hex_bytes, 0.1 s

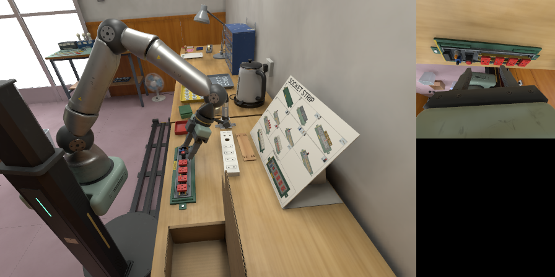R -101 487 614, -48 87 -13, 28 1 -96, 65. Base. Camera 575, -3 58 81, 100 6 0

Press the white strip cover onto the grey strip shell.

89E8167B07598936B668F800800800
